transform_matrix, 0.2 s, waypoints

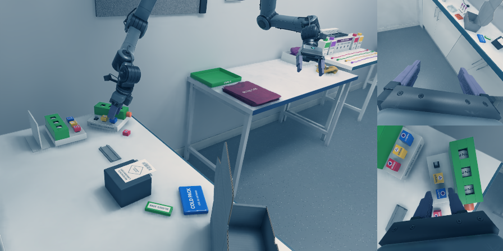R 276 -513 1005, -19 -34 -92, -88 48 0, 40. L 346 367 1219, 73 -28 -63, -28 -95 10, 94. Base. Camera 1454 -532 1613, -83 26 -49, 25 96 8
right matrix: -0.442 -0.878 -0.186 0.276 -0.810 0.479 -0.336 -0.513 0.384 0.002 -0.923 1.005; gripper: 0.040
left matrix: 0.626 -0.282 0.727 0.346 -0.104 -0.954 -0.280 0.367 0.773 0.099 -0.627 1.219; gripper: 0.094
base: 0.000 0.000 0.000

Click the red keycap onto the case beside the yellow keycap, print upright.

right matrix: -0.456 -0.869 -0.192 0.308 -0.803 0.495 -0.333 -0.484 0.384 0.002 -0.923 1.010; gripper: 0.044
left matrix: 0.626 -0.282 0.727 0.347 -0.104 -0.954 -0.280 0.367 0.773 0.099 -0.627 1.219
